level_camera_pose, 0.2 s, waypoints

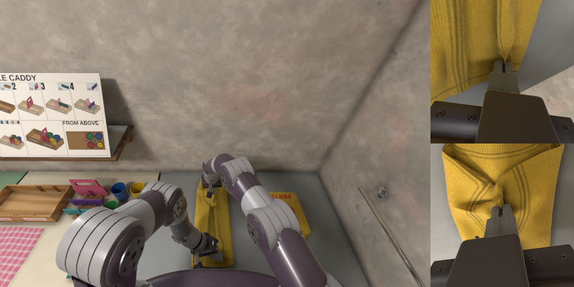R -16 851 533, 0 100 10, 100 -1 8, 3. L 16 859 232, 59 80 -14, 80 -59 -1, 2. Base. Camera 1668, 0 70 72, 100 0 0
R496713383500600510600499508003 L504715308559580486580441499002 B500500500

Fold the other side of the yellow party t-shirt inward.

R499714383500600509600500507002 L505715308559580486580441499001
